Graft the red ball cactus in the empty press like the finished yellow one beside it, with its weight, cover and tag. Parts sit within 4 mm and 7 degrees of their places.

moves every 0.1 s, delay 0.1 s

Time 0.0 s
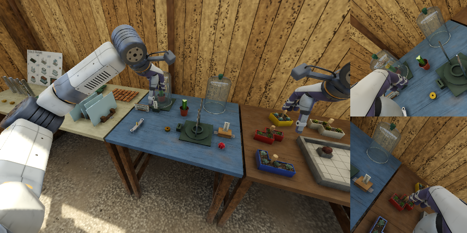C537 R594570340500600500529500596096t515488623i521606624m504606625r487607622l472604602e630564259 L483568373500600500471500404096t515512623i521394624m504394625r487393622l472396602e407560325

hold
R500498500 L500498500
R500491500e500491500 L500491500e500491500
R500483500e500483500 L500483500e500483500
R500476500e500478501 L500477500e501478500
R500475499e499478501 L500475499e501479501
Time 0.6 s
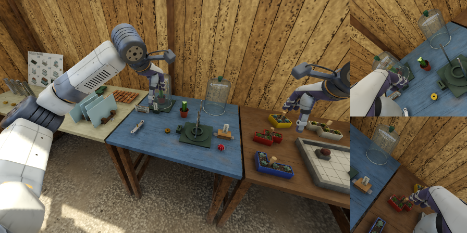C537 R594569340500600500529500596096t515488623i521606624m504606625r487607622l472604602e630564259 L483568373500600500471500404096t515512623i521394624m504394625r487393622l472396602e407561325

R500478500e499478500 L500477500e501479500
R500479500e500478500 L500478500e500478500
R500481500e500480500 L500481500e500480500
R500480500e500481500 L500481500e500480500
R500483500e500482499 L500483500e499481499
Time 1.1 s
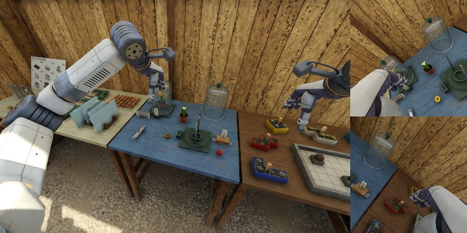C537 R594568340500600500529500596096t515488623i521606624m504606625r487607622l472604602e630564260 L483566373500600500471500404096t515512623i521394624m504394625r487393622l472396602e407560325

R500490500e501486498 L500489500e498485498
R500497500
hold
hold
hold
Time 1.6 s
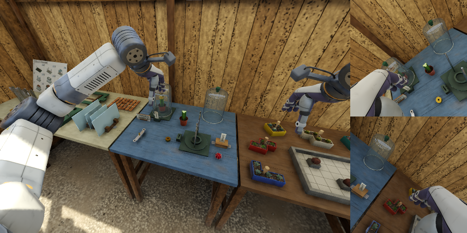C537 R594570340500600500529500596096t515488623i521606624m504606625r487607622l472604602e630564259 L483569373500600500471500404096t515512623i521394624m504394625r487393622l472396602e407560325

hold
B500501497
B500505488
B500511475
B500516461
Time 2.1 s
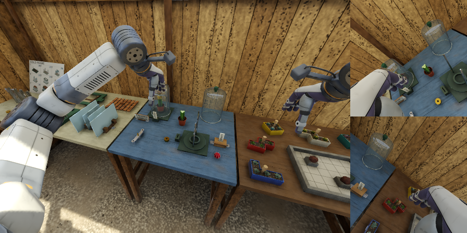C537 R594570340500600500529500596096t515488623i521606624m504606625r487607622l472604602e630564260 L483568373500600500471500404096t515512623i521394624m504394625r487393622l472396602e406560324

B499521448
B498526439
B497529432
B495530428
B494530428
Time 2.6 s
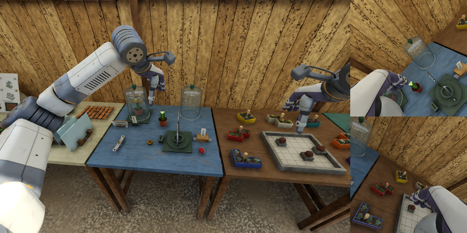C537 R594570340500600500529500596096t515488623i521606624m504606625r487607622l472604602e630564262 L483568373500600500471500404096t515512623i521394624m504394625r487393622l472396602e405560323

B492530429
B491526435
B492522442
B492518452
B493513465
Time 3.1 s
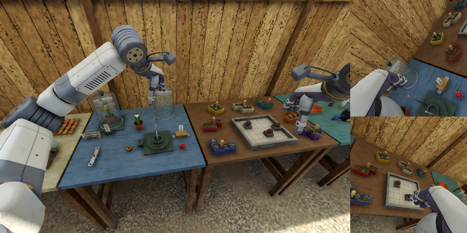C537 R594570340500600500529500596096t515488623i521606624m504606625r487607622l472604602e630564259 L483568373500600500471500404096t515512623i521394624m504394625r487393622l472396602e407560325

B496508478
hold
hold
hold
hold
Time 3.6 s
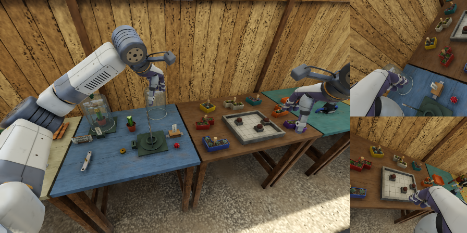C537 R594570340500600500529500596096t515488623i521606624m504606625r487607622l472604602e630564259 L483568373500600500471500404096t515512623i521394624m504394625r487393622l472396602e407560325

hold
L499500500t500499500i500501500m500501500r500501500l500501500
L496504504t500489501i500512501m500512500r500512500l500509505
L492510508500501501500t500491501i500508501r500512500l500508504
L485519515t500493501i500506500m500505500r500505500
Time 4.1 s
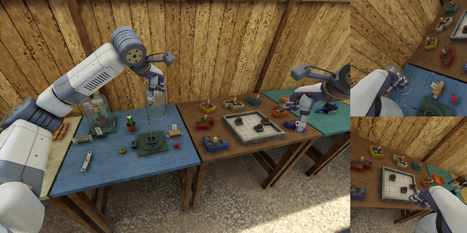C537 R594570340500600500529500596096t515488623i521606624m504606625r487607622l472604602e630564259 L481570375499600500470500405085t515504624i521404625m504403625r488403622l472402606e405561324

L478526522501502502500m500499500r500503500l501503501
L473532527501502502500t500491501i500505501m500501500
L470534529501502502500t500498500i500502500m500504500
L469536530501503502500t500491501i500506501m500503500l499497499
L470536530502503502500t500502500i500499500m500501500
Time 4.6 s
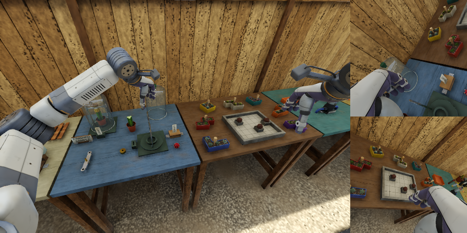C537 R594570340500600500529500596096t515488623i521606624m504606625r487607622l472604602e630564259 L468585387496600501467500406076t515498625i521407626m504406625r488406622l473408608e399566320

L471535530502502502500t500503499i500499500
L471535529501502503500
L470535530501502503500t500502499
L471535530502502502500e499505498
L470536529502502502500e502505501
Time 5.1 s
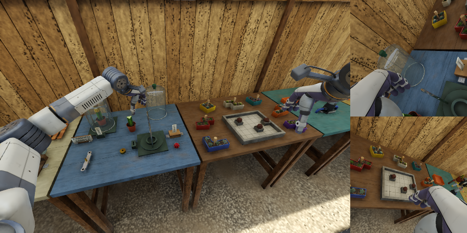C537 R594570340500600500529500596096t515488623i521606624m504606625r487607622l472604602e630564259 L452605404492600503462500407078t515500624i521407626m504406625r488406622l472405607e396572317

L469535530501502502500m500501500e507509503
L471535530501503502500
L472535529502503502500
L473533528502502503500
L476529524
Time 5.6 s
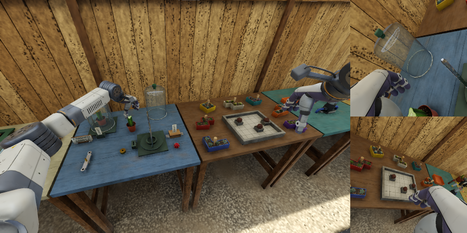C537 R594570340500600500529500596096t515488623i521606624m504606625r487607622l472604602e630564259 L434626421487599506458500409078t515500624i521407626m504407625r488406622l472405607e403578320

L483520518501501501500
L490512511501501501500
L496505505501501501500
hold
L500500500
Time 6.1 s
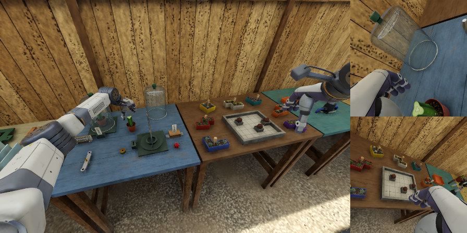C537 R594570340500600500529500596096t515488623i521606624m504606625r487607622l472604602e630564259 L429632427486599507456500410078t515500624i521407626m504407625r488406622l472405607e409579323

hold
L500501500
L500505500
L500512500
L500524500
L500533500
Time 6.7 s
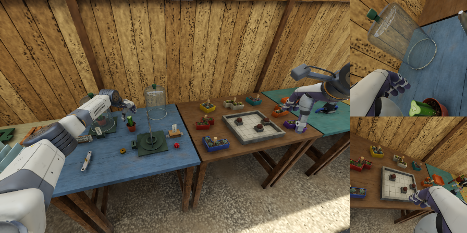C537 R594570340500600500529500596096t515488623i521606624m504606625r487607622l472604602e630564259 L429638427486599507456500410078t515500624i521407626m504407625r488406622l472405607e410582323

L500537501
L500535501
L501526500
L501516499
L500506499
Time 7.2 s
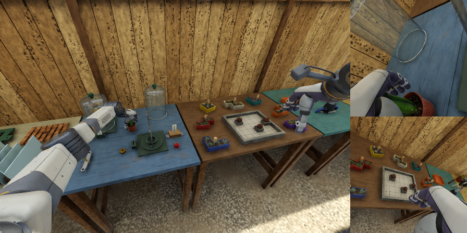C537 R594570340500600500529500596096t515488623i521606624m504606625r487607622l472604602e630564259 L429653427486599507456500410078t515500624i521407626m504407625r488406622l472405607e416587323

hold
hold
Lt500493500i500504500m500506500r500506500l500505502
Lt500487500i500510500m500512500r500512500l500511502
Lt500487500i500510500m500512500r500512500l500511502
Lt500488500i500510500m500512500r500512500l500512500
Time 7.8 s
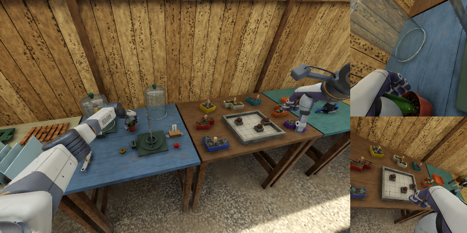C537 R594570340500600500529500596096t515488623i521606624m504606625r487607622l472604602e630564259 L429654427486599507456500410066t515494624i521412626m504413625r488412622l472411609e417588323

Lt500491500i500511500m500505500r500505500l500504500
Lt500498500i500505500m500505500r500505500l500503500
Lt500502500i500501500m500501500r500505500l500504500
Lt500496499i500502499m500502499r500506500l500505500
Lt501488499i500505499m500502499
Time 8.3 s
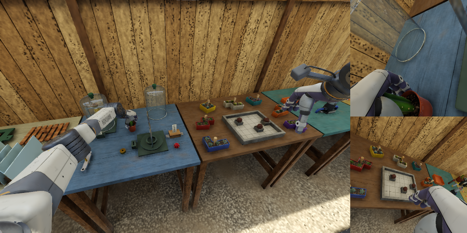C537 R594570340500600500529500596096t515488623i521606624m504606625r487607622l472604602e630564259 L429654427486599507456500410049t515486624i521422626m504423626r488424622l472422610e417588323

Lt501485498i500508499m500503499
Lm500504499
L500494501t500486498i500510499m500506499r500502500l500502500
L500488500t500487498
L501487499500504500500
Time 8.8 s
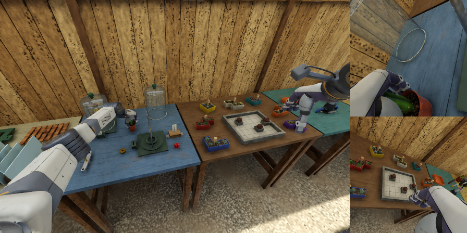C537 R594570340500600500529500596096t515488623i521606624m504606625r487607622l472604602e630564259 L429652427486599507456500410045t515483624i521423626m504423625r488429622l472426610e417588323

L501488496500508500500
L504488490500513500500
L507488484500517500500e479496490
L509489479500519500500
L510489475499519500500
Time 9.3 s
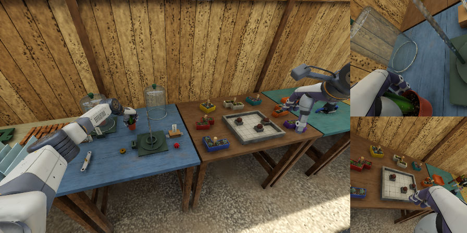C537 R594570340500600500529500596096t515488623i521606624m504606625r487607622l472604602e630564259 L431646422487599510438500422045t515483624i522423626m504423625r488430622l472427610e410586321

L511490473499519500500
L512492472500519499500
L513493471500519499500
L512494471499519500500
L512496471499520500500
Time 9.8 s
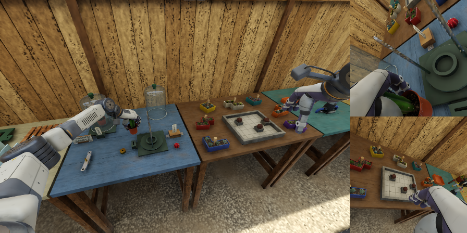C537 R594570340500600500529500596096t515488623i521606624m504606625r487607622l472604602e630564259 L438641407492599514414500449045t515483624i522423626m504423625r488430622l472427610e399586313

L512499473499519499500
L511502475499518499500
L510503478500516500500
L507503485500512500500
L504503491499507500500
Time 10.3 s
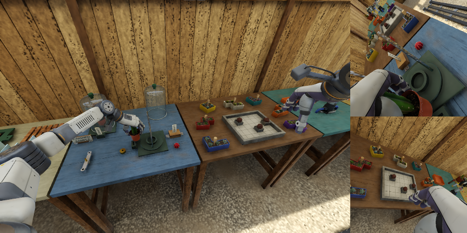C537 R594570340500600500529500596096t515488623i521606624m504606625r487607622l472604602e630564259 L444641394496599516402500479045t515483624i522423626m504423625r488430622l472427610e394586309

L502501496
hold
hold
L504500501500500499500t502486498i499509498
L511500503
L520500506500500499500
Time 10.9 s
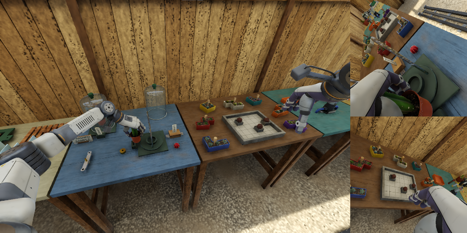C537 R594570340500600500529500596096t515488623i521606624m504606625r487607622l472604602e630564259 L446642393498599515401500483045t516483624i521423625m504423625r488430622l472427610e395587309

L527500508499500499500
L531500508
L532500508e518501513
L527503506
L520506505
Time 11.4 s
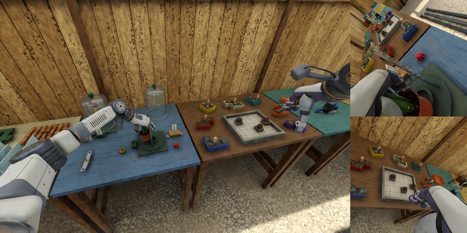C537 R594570340500600500529500596096t515488623i521606624m504606625r487607622l472604602e630564259 L459642396499599514401501483045t516483624i521423625m504423625r488430622l472427610e403589315

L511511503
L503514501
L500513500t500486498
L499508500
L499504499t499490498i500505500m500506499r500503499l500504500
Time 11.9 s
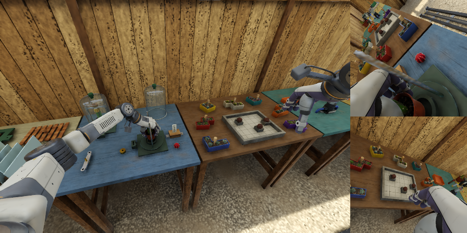C537 R594570340500600500529500596096t515488623i521606624m504606625r487607622l472604602e630564259 L465648398499599514401501483034t517477624i521430624m504426625r487428622l472427610e408591317

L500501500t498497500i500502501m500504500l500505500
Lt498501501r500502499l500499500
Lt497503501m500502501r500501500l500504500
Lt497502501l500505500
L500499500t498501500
